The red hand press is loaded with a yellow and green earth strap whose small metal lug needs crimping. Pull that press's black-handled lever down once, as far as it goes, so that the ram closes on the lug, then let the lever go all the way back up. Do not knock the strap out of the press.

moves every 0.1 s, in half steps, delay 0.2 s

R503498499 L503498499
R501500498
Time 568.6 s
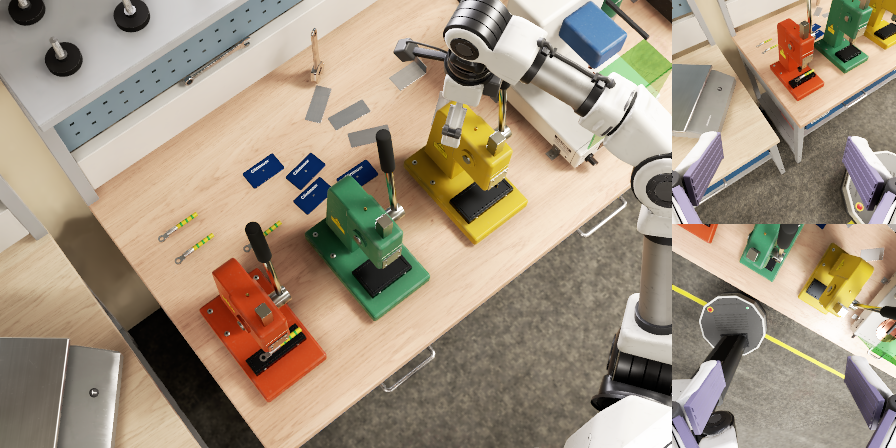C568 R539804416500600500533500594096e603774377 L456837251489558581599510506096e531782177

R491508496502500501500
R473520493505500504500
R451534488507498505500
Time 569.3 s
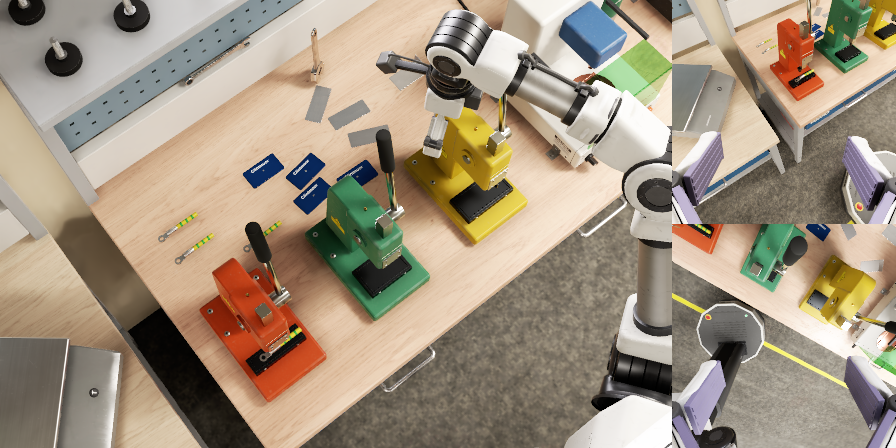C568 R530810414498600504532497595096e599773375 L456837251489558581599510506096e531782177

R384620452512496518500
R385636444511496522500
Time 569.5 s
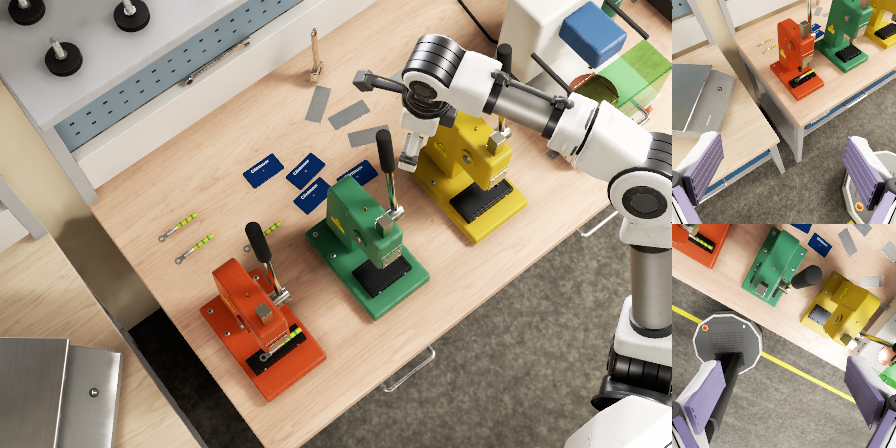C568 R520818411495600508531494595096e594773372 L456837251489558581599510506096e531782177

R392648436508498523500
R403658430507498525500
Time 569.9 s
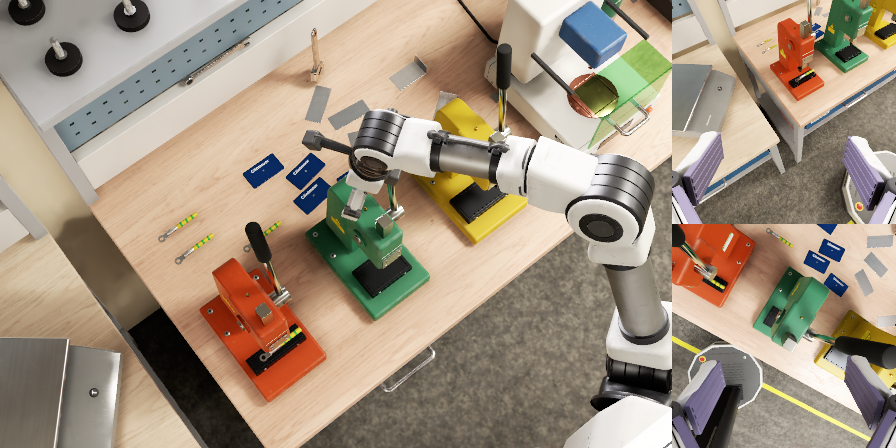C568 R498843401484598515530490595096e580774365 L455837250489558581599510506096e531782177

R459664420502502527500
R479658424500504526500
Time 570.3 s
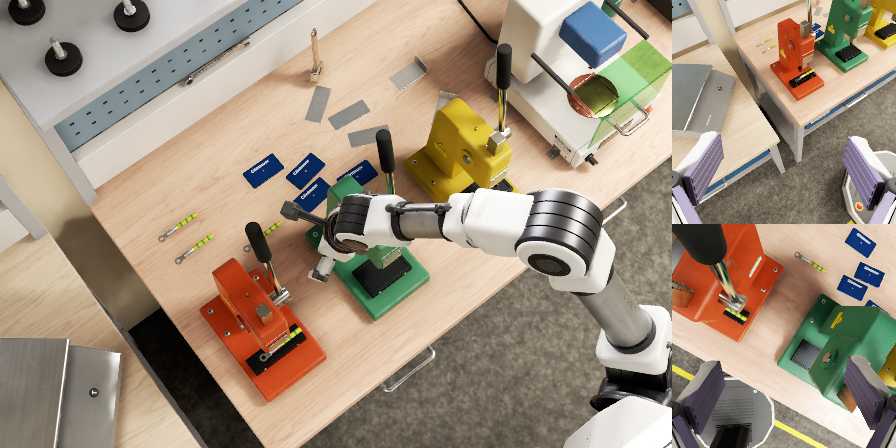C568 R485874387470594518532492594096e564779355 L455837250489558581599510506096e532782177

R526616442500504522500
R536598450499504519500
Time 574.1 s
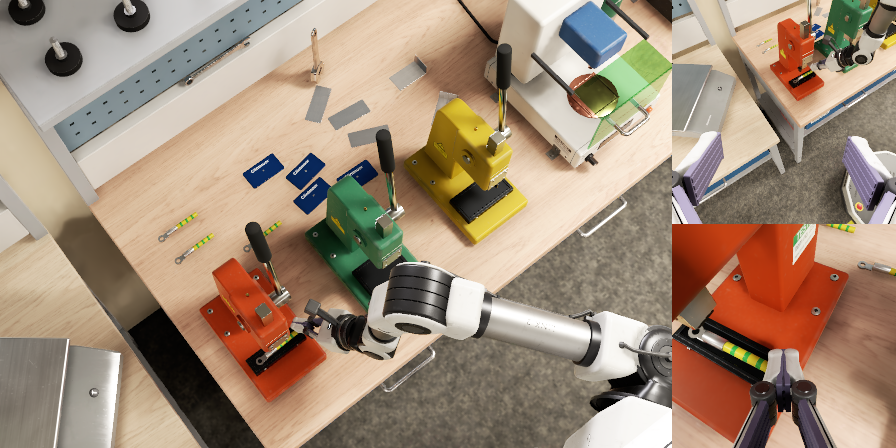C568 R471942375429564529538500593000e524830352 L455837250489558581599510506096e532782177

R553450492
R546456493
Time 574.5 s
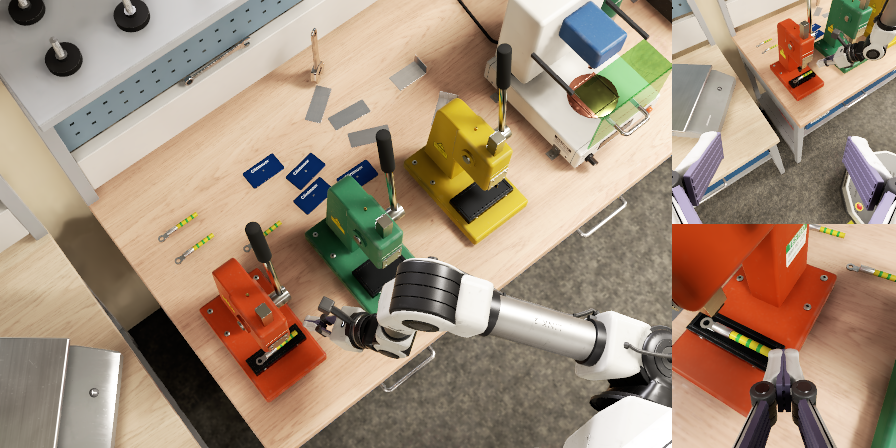C568 R479935374429564529538500593000e526822351 L456837250489558581599510506096e532782177

hold
hold
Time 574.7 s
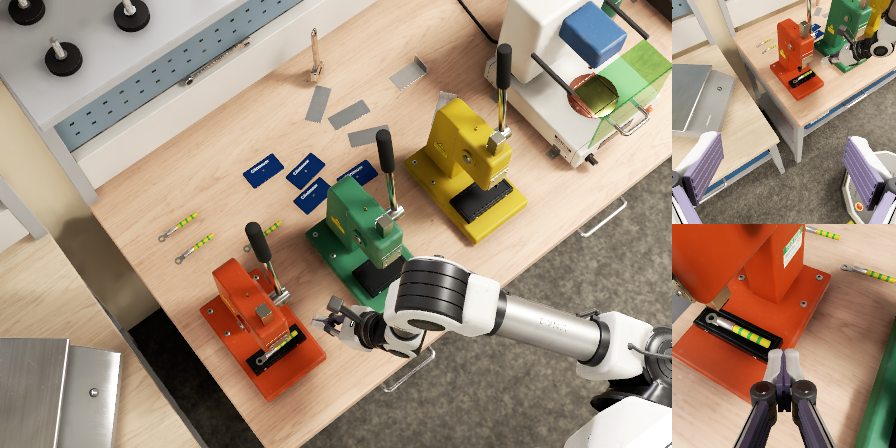C568 R482931373429564529538500593000e528819350 L456837250489558581599510506096e532782177

hold
R507478499496494500500
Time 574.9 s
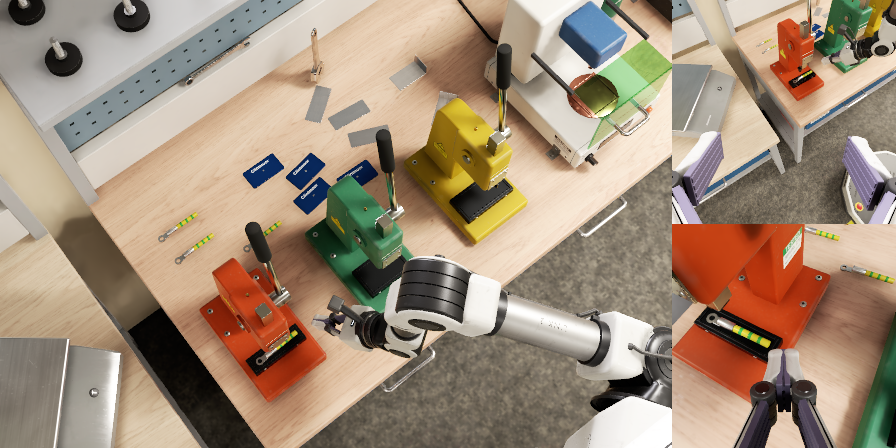C568 R482931373429564529538500593000e528818350 L455837250489558581599510506096e532782177

R510454496490488498500
R516424493486478496500
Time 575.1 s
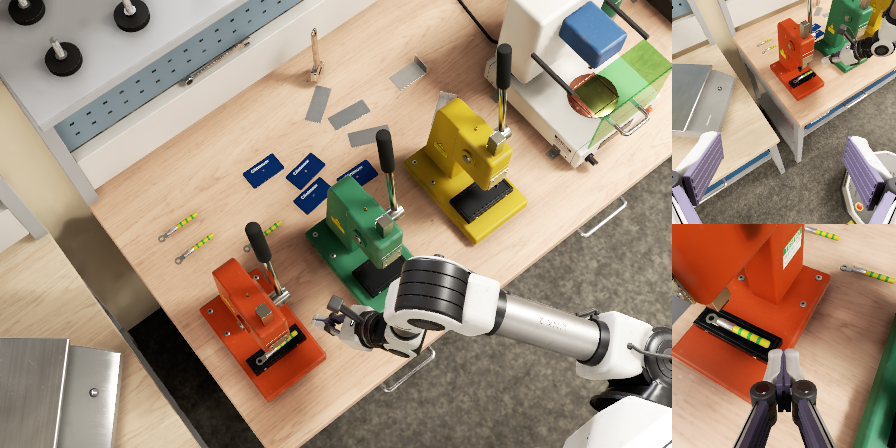C568 R482931373429564529538500593000e528818350 L455837250489558581599510506096e532782177

R521404491484472496500
R525390493484470498500
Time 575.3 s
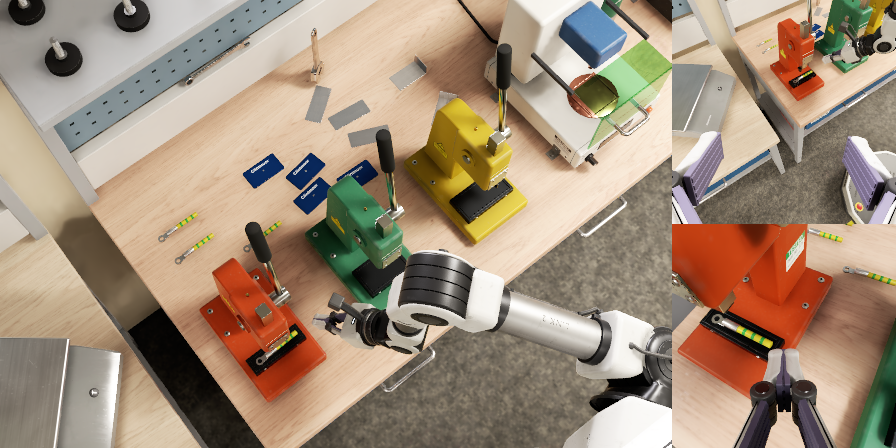C568 R482928373428565525535502594000e530815352 L455837250489558581599510506096e532782177

R524386495484470498540
R522384500484468498540
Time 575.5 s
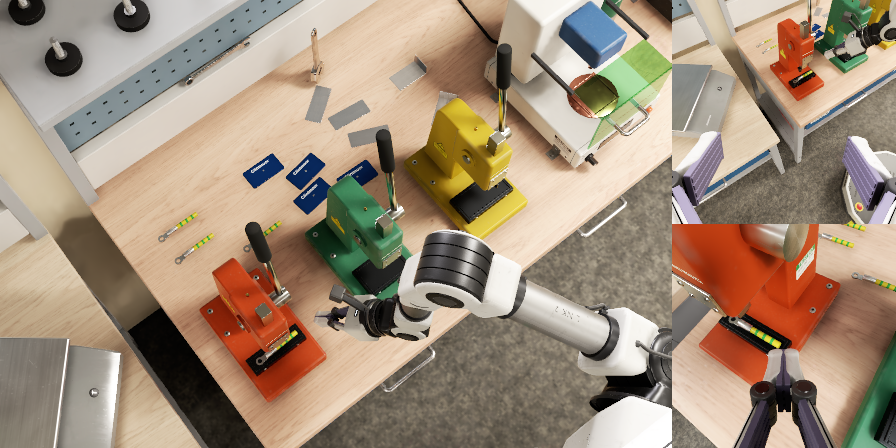C568 R484919372428567516527506596000e537806357 L455837250489558581599510506096e532782177

R517382507486468498540
R511384520488470502540
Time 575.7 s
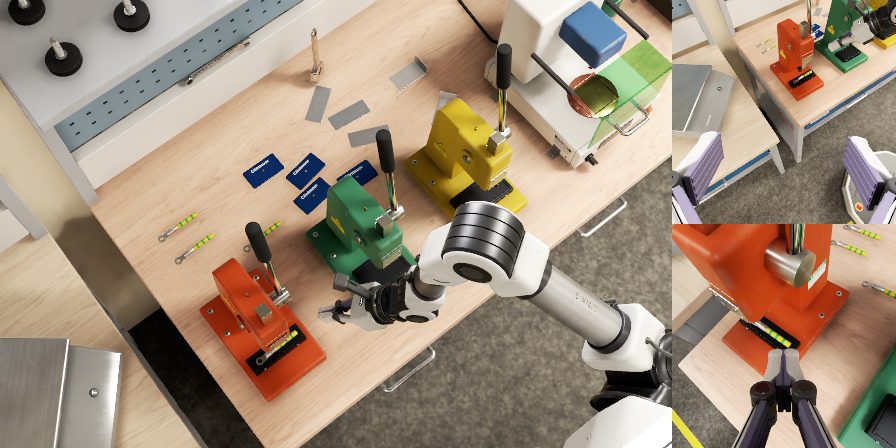C568 R486909371427568506518511598000e547796363 L456837250489558581599510506096e532782177

R502386531493472506523
R491392544498478510500
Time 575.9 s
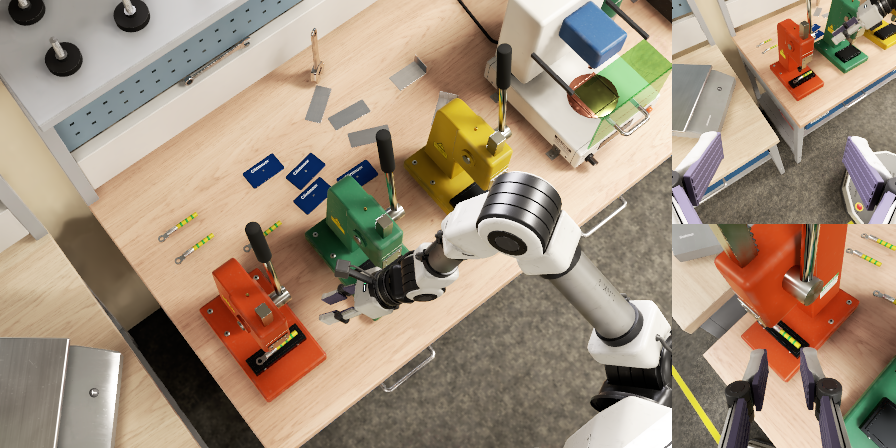C568 R487898371428569495508516598039e559788370 L456837250489558581599510506096e531782177

R476396553500482511500
R464402556502486510500
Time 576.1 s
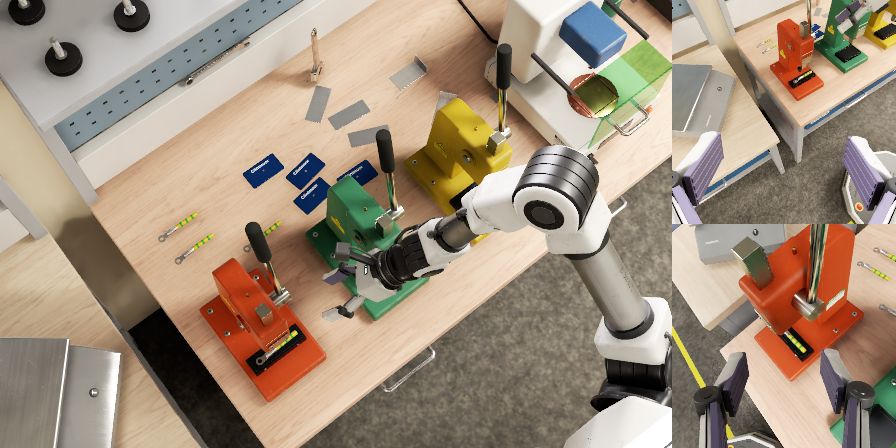C568 R488887373428568486498518598063e570784377 L456837250489558581599510506096e531782177

R452410554504488510500
R435422542503492508500
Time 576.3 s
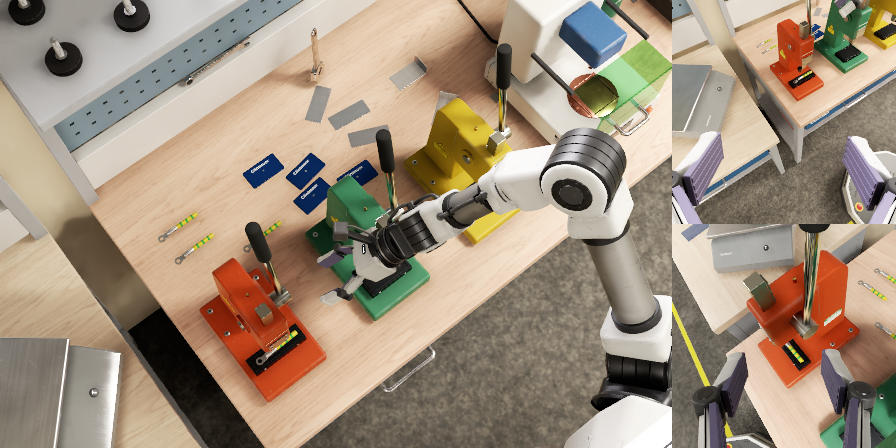C568 R486877378426565482492518598063e578783381 L456837250489558581599510506096e531782177

R418436527502494505500
R406454509
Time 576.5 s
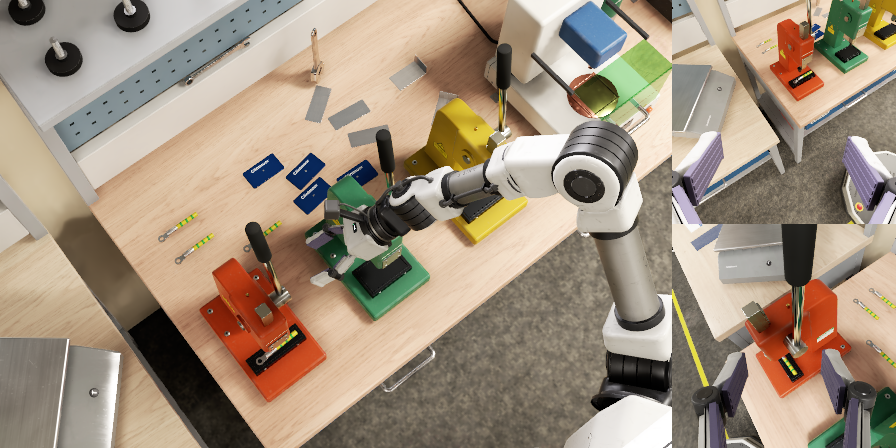C568 R481869384425563479487517598063e581783383 L456837251489558581599510506096e531782177

R405468495
R422480489
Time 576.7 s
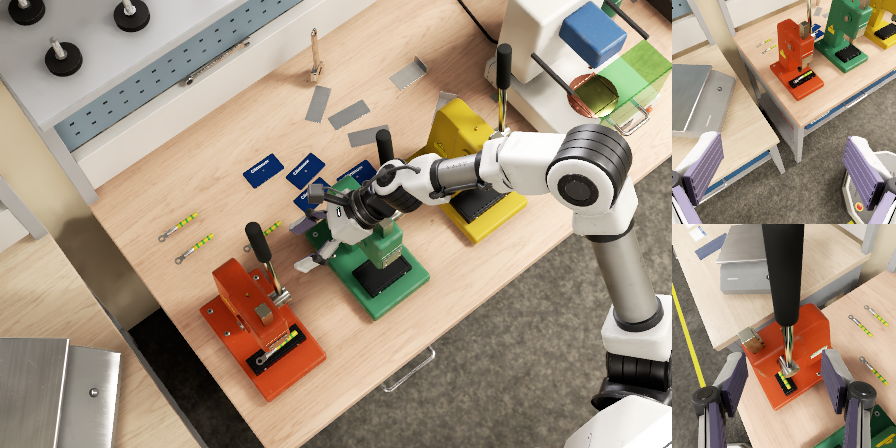C568 R474862387425562478485516598063e577783381 L456837251489558581599510506096e531782177

R446486490
R474490494
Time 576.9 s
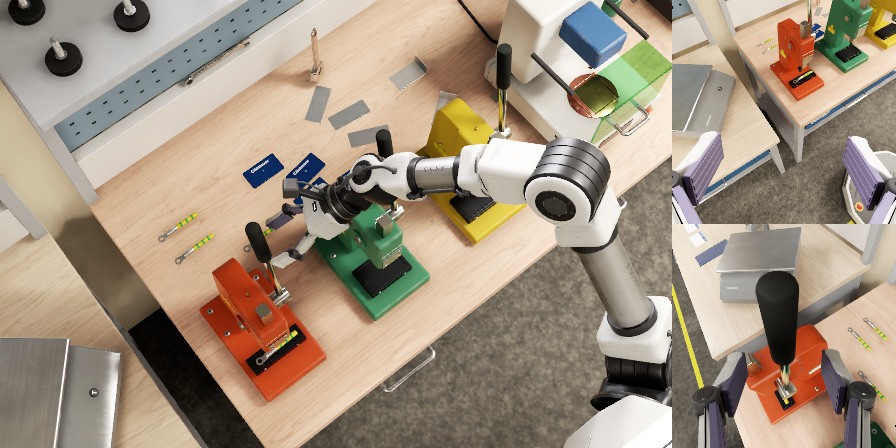C568 R464859387425562478484516598063e569785376 L455837251489558581599510506096e531782177

hold
hold
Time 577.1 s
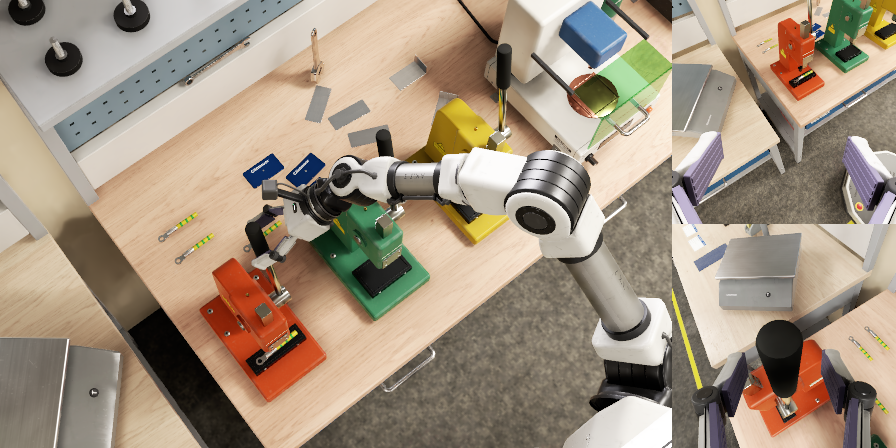C568 R458858386425562478484515598063e564786373 L455837250489558581599510506096e532782177

R504500502500500500460
hold
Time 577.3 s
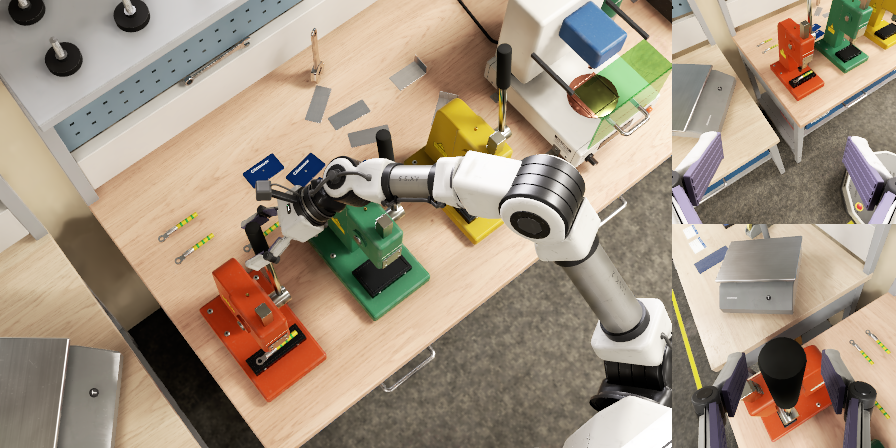C568 R457857385425562478484516598063e563786372 L455837250489558581599510506096e532782177

R502500501
hold
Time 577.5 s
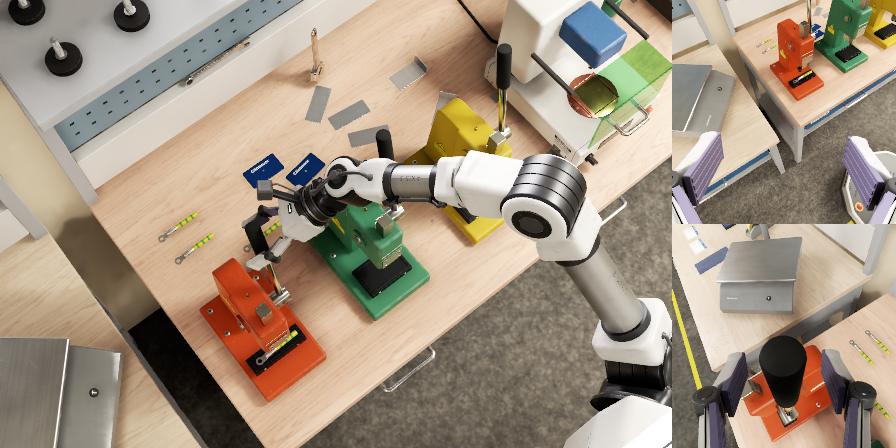C568 R457857385424562478484516598061e563786372 L456837250489558581599510506096e532782177

hold
hold
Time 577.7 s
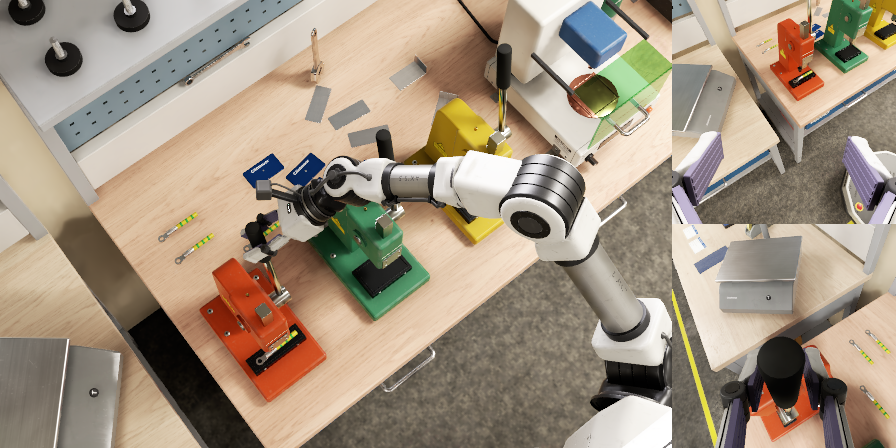C568 R457858385425562478484516597024e563786373 L455837250489558581599510506096e532782177

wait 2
R514496488508494506500
R524494473515484511500
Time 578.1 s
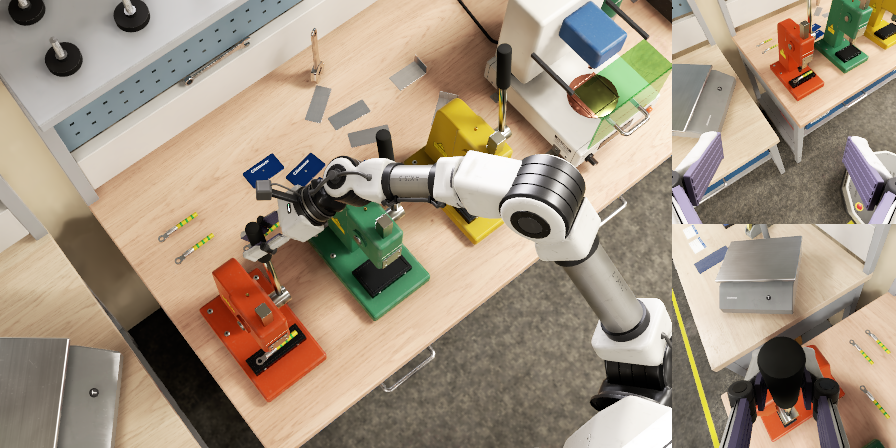C568 R457858385425562478484516598025e563786372 L455837250489558581599510506096e532782177

R539494453526474515500
R549496440534468518500
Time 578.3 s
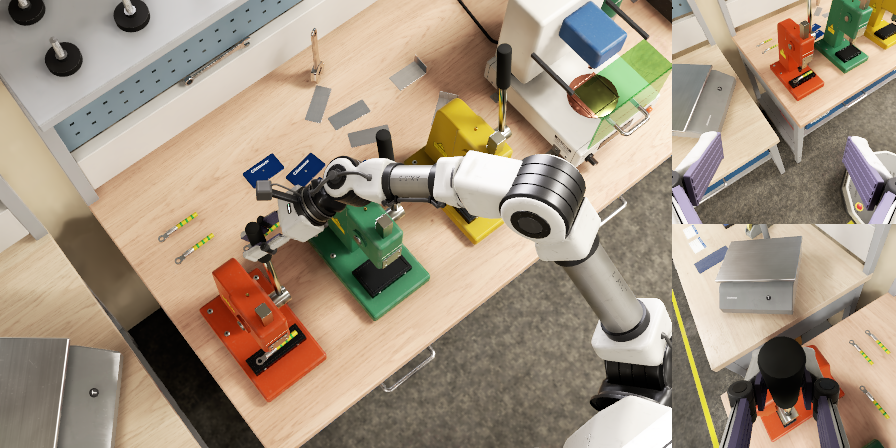C568 R457857385424562478483514598025e564786372 L455837250489558581599510506096e532782177

R557502430539466521500
R555508430541466521500
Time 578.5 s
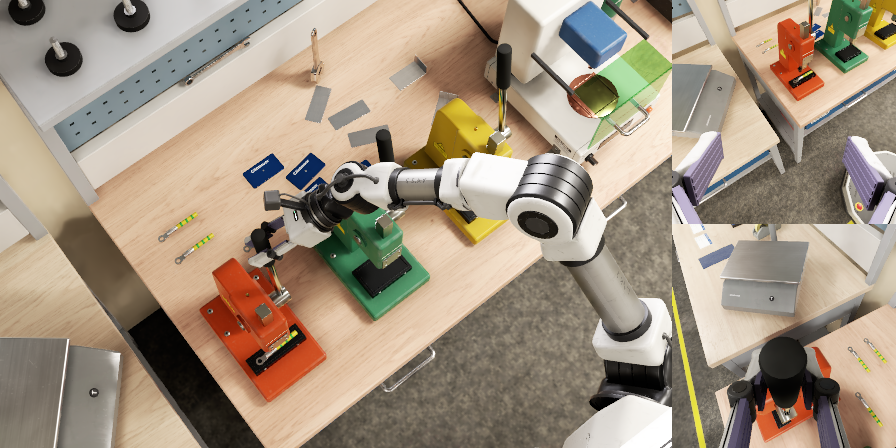C568 R460857381423559477476506597025e566784371 L455837251489558581599510506096e532782177

R555516430544464520500
R555522430544464520500
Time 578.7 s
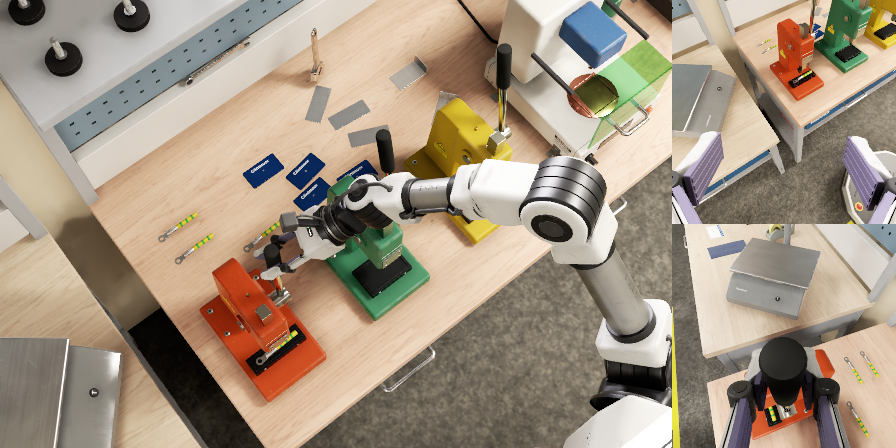C568 R465857375421557476466492594025e569780368 L456837250489558581599510506096e532782177

R552530431546466519500
R552536433546466519500
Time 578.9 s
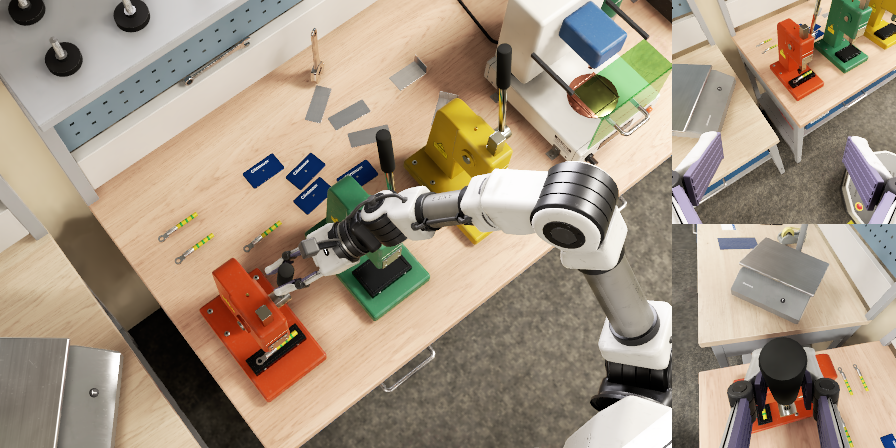C568 R470858369420554475457477587025e572778365 L456837250489558581599510506096e532782177

R549544434546466519500
R548552436546466519500
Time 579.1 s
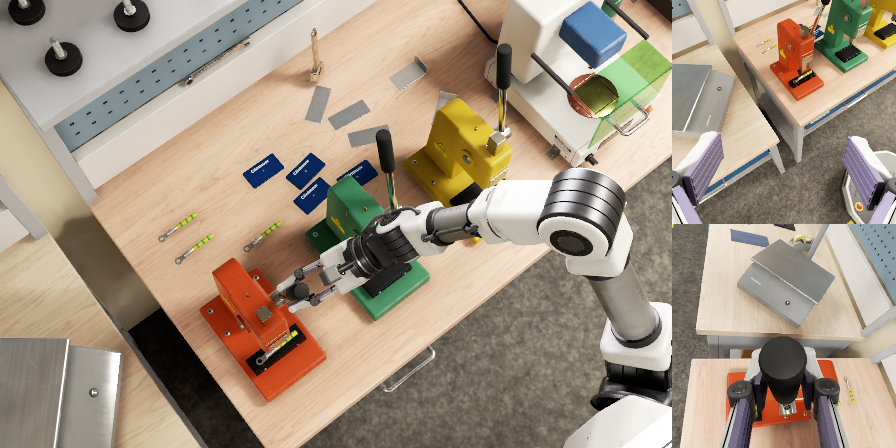C568 R475860362419552474451461578025e573776361 L456837251489558581599510506096e532782177

R546558441546468519500
R543564444546468519500
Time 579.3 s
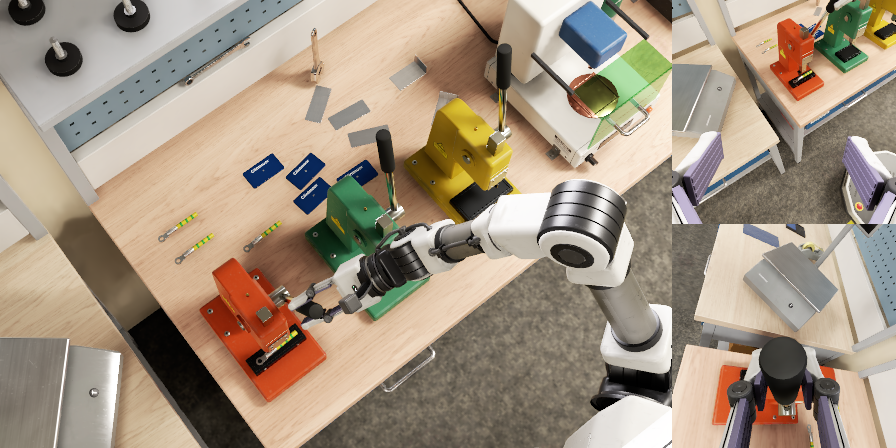C568 R479864356418551474446447565025e572775357 L456837250489558581599510506096e531782177

R538566451543470516500
R533566457540472514500
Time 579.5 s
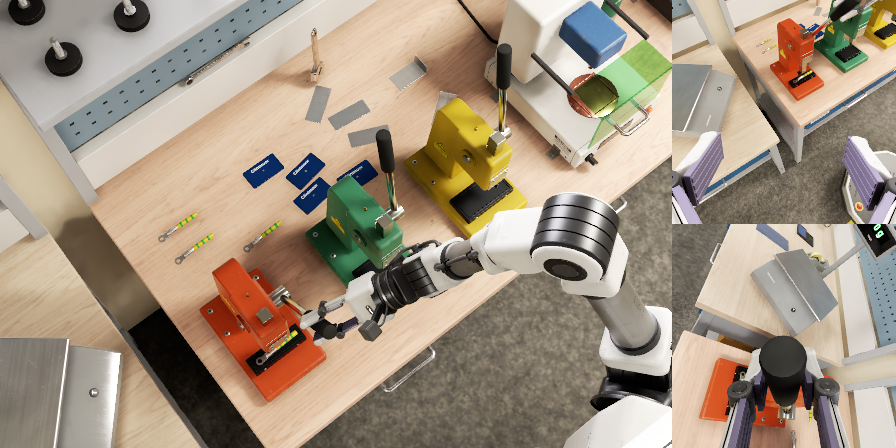C568 R483869351417549473445434551025e569776353 L456837250489558581599510506096e531782177

R526558468532478511500
R519548475527484509500
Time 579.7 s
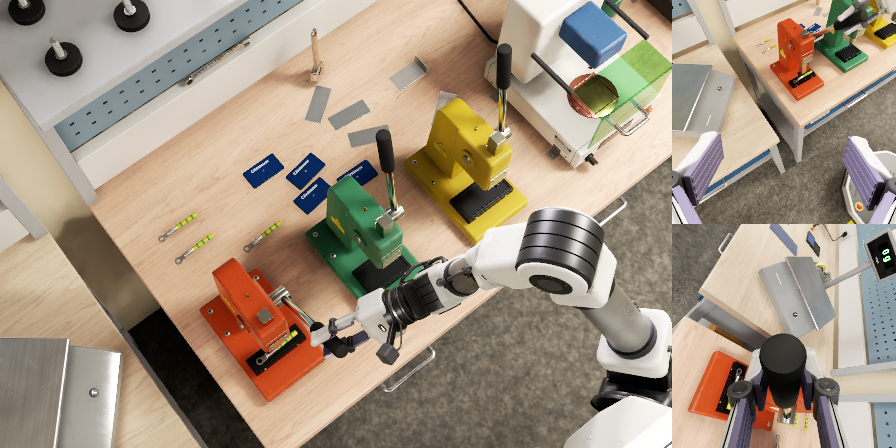C568 R487875346416548472445424535025e564778349 L456837250489558581599510506096e531782177

R514538482518490508500
R510530487514494508500
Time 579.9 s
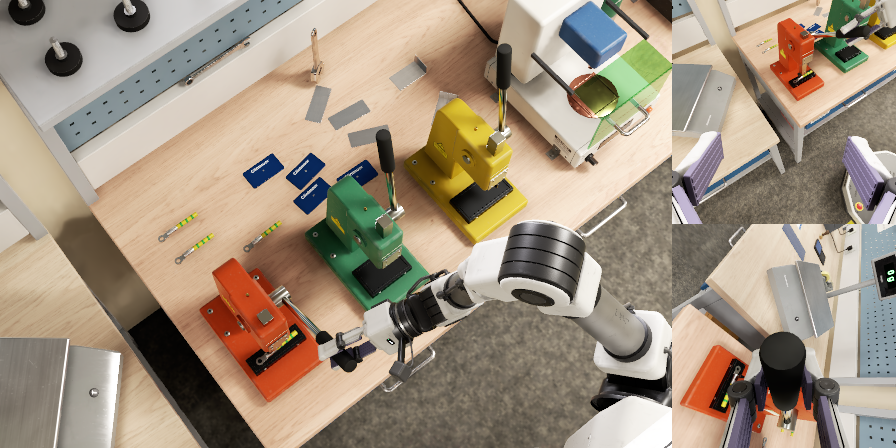C568 R489881343416547472447418522025e558781347 L455837250489558581599510506096e531782177

R508522490
hold
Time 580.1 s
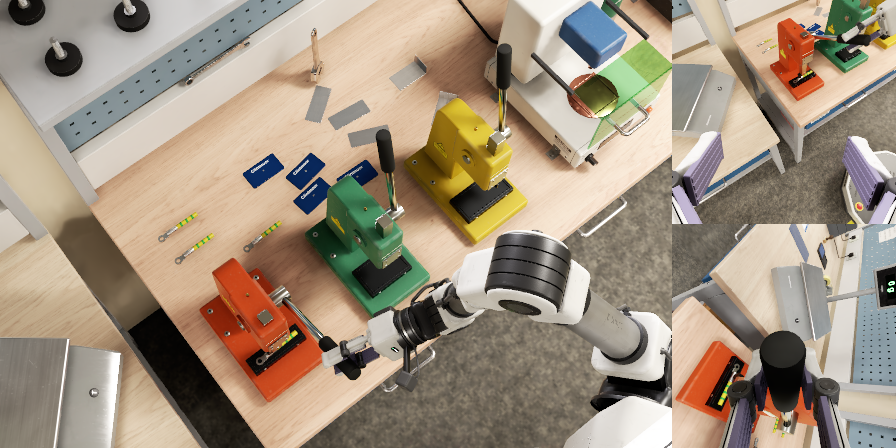C568 R491884341416546473449415515025e555783345 L455837250489558581599510506096e531782177

R508518492
R508518492
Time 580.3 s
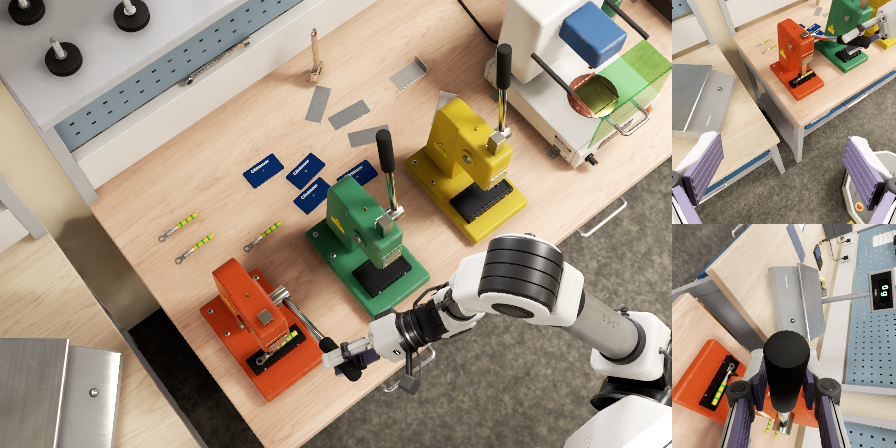C568 R491885341414544473452413512027e553784344 L456837251489558581599510506096e531782177

R508518492503498497505 L503498499
hold
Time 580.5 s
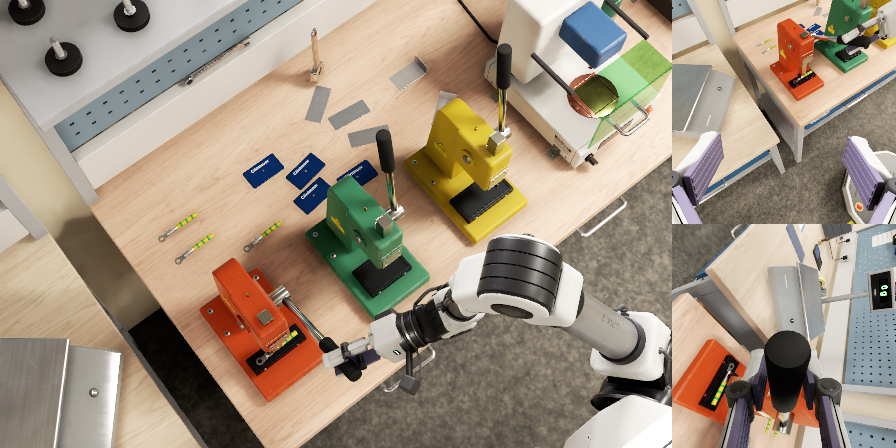C568 R491885341414544473452413513027e553784344 L456837251489558581599510506096e531782177

hold
R503500499493500491500
R495482507482502486500
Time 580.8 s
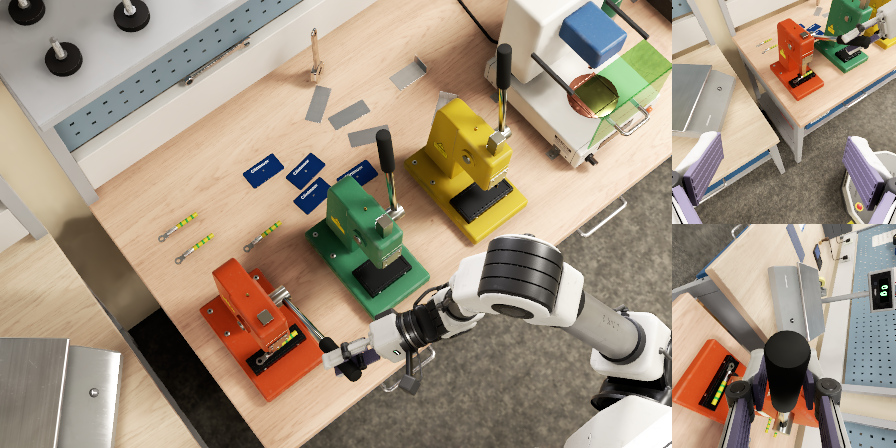C568 R491885341414544473452413513027e553784344 L456837250489558581599510506096e531782177

R485456522470512483500
R474434537461522484500
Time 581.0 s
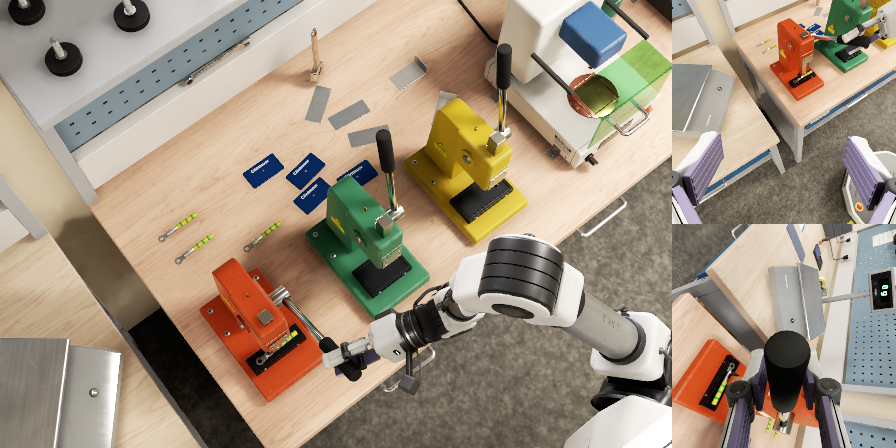C568 R490884341415545473450414514026e554784344 L456837250489558581599510506096e531782177

R468428547456528482500
R463430552452530480500
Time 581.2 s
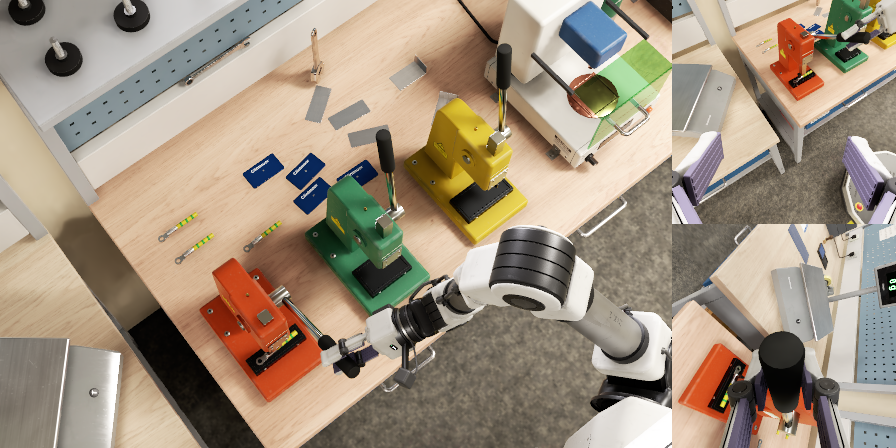C568 R489881343417547471446419522025e558781347 L455837250489558581599510506096e532782177

R461436557450532479500 L504498502
R457442562452532480500
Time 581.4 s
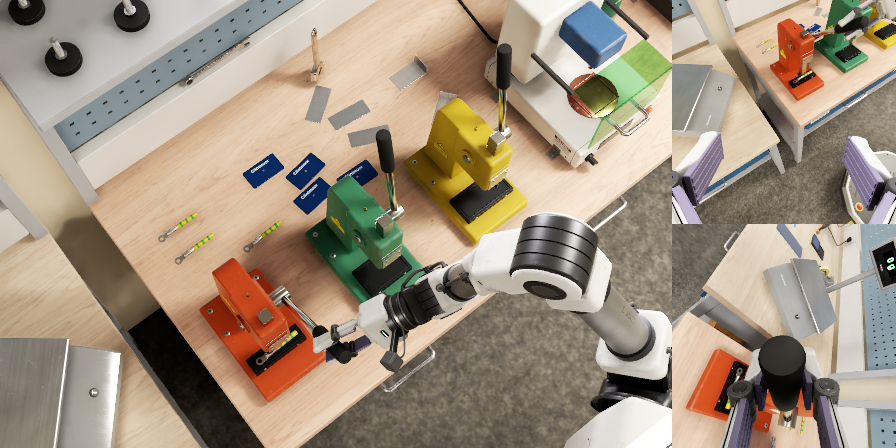C568 R486874346417549472444426537024e565778350 L455837250489558581599510506096e531782177

R455448566452534480500
R454454570453534478500
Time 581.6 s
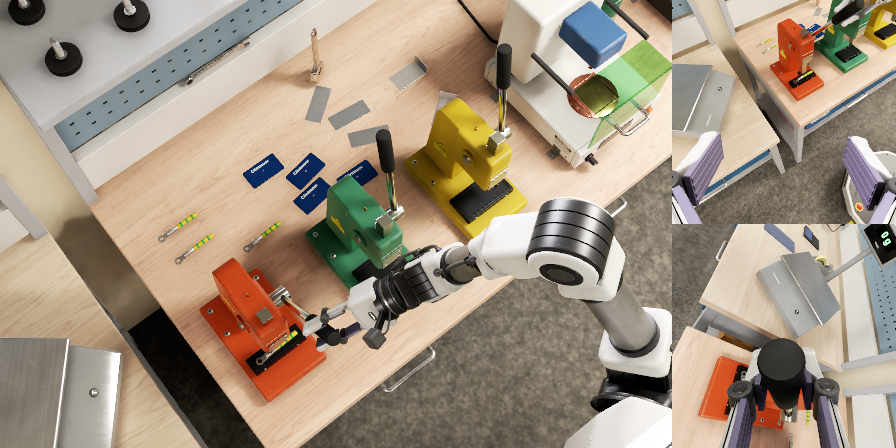C568 R482868351418550472443437554025e569776354 L455837250489558581599510506096e531782177

R453462572453534478500
R452468573455536479500
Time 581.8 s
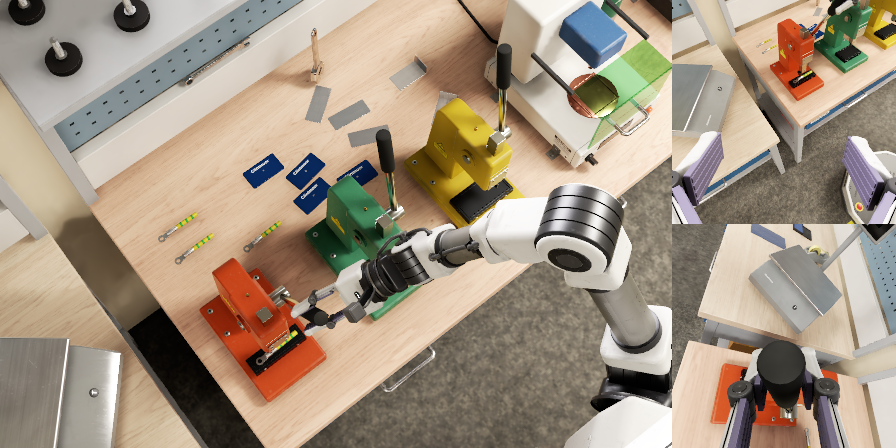C568 R478864357419552473445451568025e572776358 L456837250489558581599510506096e531782177

R452476575456538480500 L504498502
R449484576456538480500
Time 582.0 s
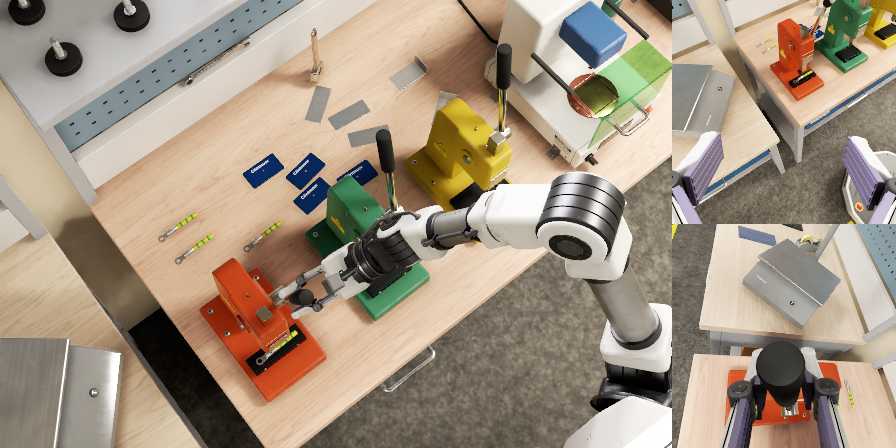C568 R473860363420554473450466580025e572777362 L455837250489558581599510506096e531782177

R450490574458538481500 L504498502
R451496571461536479500
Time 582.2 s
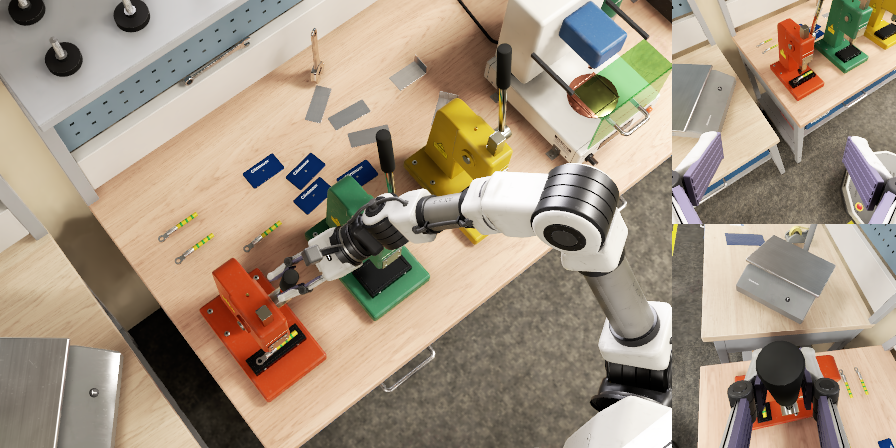C568 R468858370421556474458482589025e571779366 L455837250489558581599510506096e532782177

R460500559470532483500
R472502547479526489500
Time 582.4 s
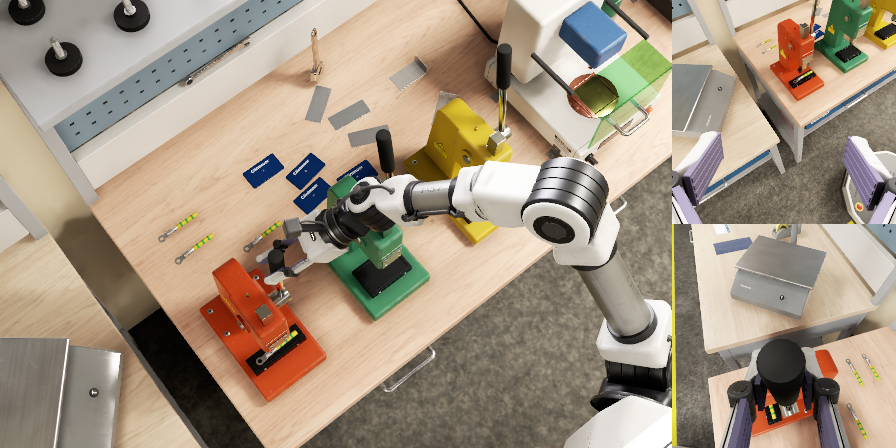C568 R463857376423558475467497594025e568782369 L456837250489558581599510506096e532782177

R487500527489516495500
R497498512494508498500
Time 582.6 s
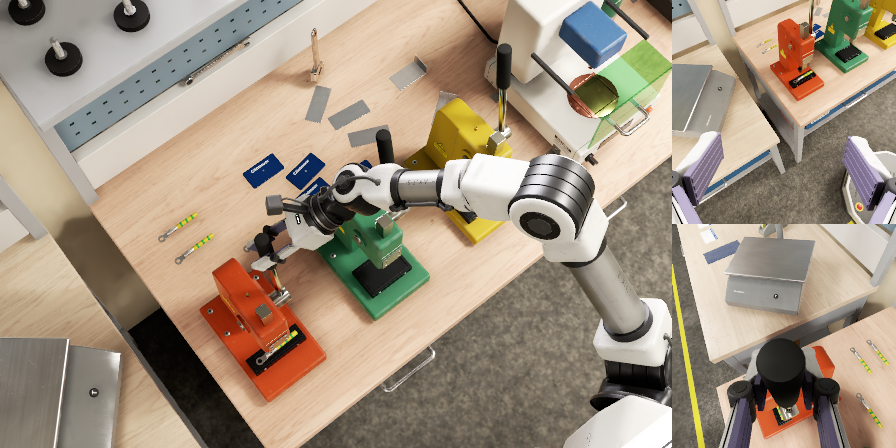C568 R459857382424561476477510597025e565785371 L455837251489558581599510506096e532782177

hold
R503496503500502500500
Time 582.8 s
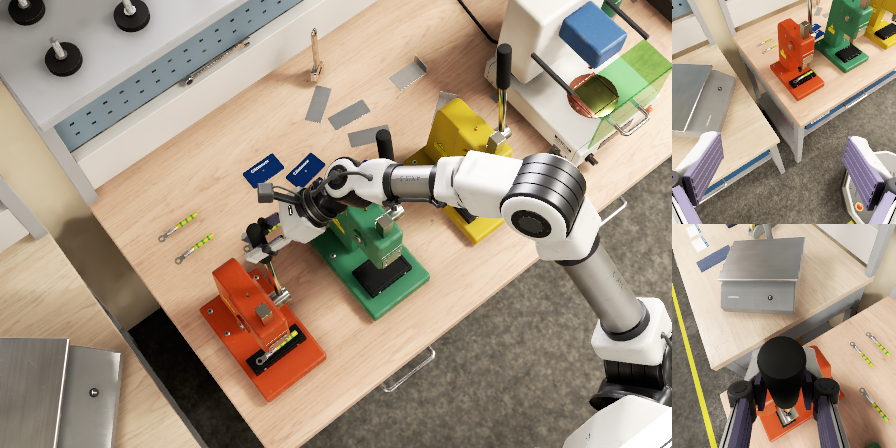C568 R457858385424561477483515597025e563786373 L455837251489558581599510506096e532782177

hold
R504496502500500500537
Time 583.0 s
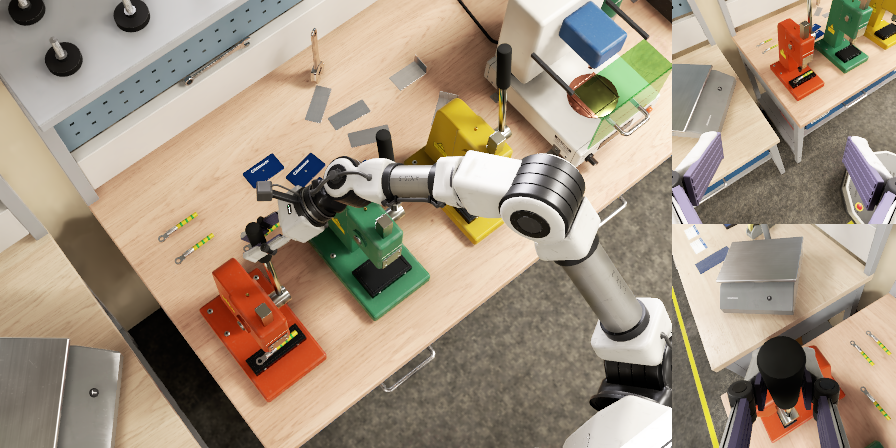C568 R457858385424562478484515597025e563786373 L455837250489558581599510506096e532782177

hold
hold
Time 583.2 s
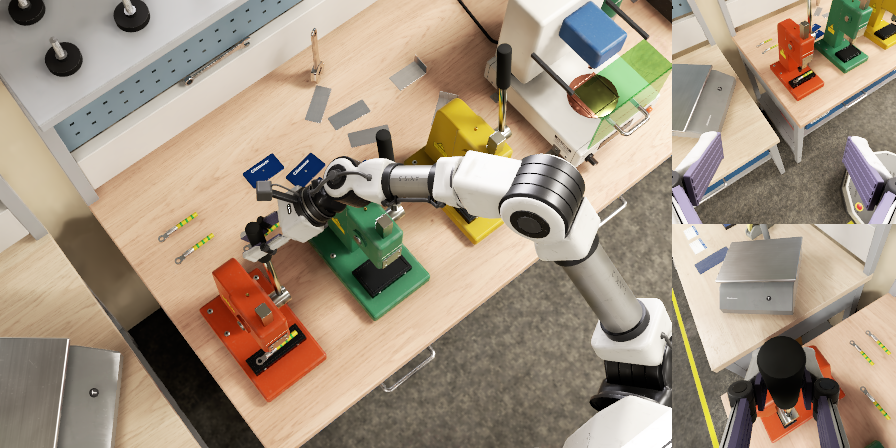C568 R456858385424562478484516597025e563786373 L455837250489558581599510506096e532782177

hold
hold
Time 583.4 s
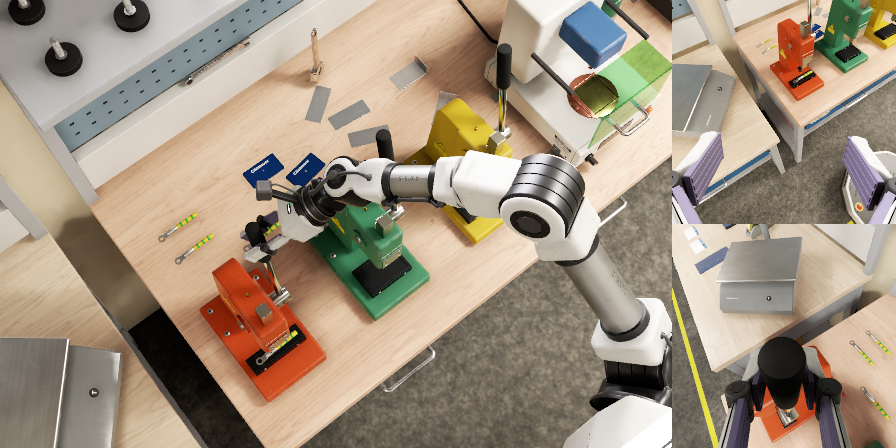C568 R457858385424562478484516597036e563786373 L455837250489558581599510506096e532782177

hold
R512502503500500500534
